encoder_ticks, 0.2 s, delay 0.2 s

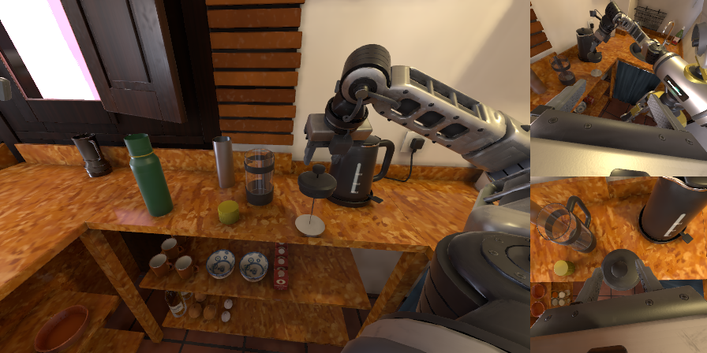R joints 80 95 -49 131 -98 103 67, 340 -425 224, 42 -30 -86, -58 -81 0, 58. L joints 90 31 -46 84 -41 90 -45, 382 44 395, -37 -82 -43, -89 44 -8, 110. Torso joints 417. Camera 109 -58 415, 66 -55 -50, -64 -77 0
2962,3127,1491,3536,929,3218,2806,58,3075,2405,1524,3006,1577,3075,1535,110,417

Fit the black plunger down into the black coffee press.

2921,3161,1445,3555,891,3136,2817,58,3075,2405,1524,3006,1577,3075,1535,110,417
